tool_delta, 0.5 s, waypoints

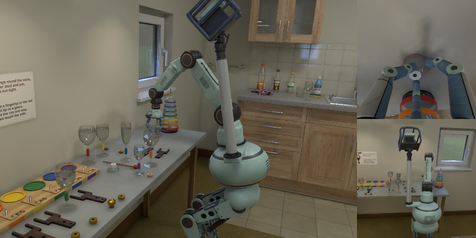R -131 568 1915, 0 100 -1, -45 0 89, 37, tips 0 -8 146, 25 14 147, -37 21 147. Base. Camera 611, 1 24 97, 100 -4 0

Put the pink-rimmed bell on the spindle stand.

R500500500500500500492t500501501i500500500m511494500 B500500500
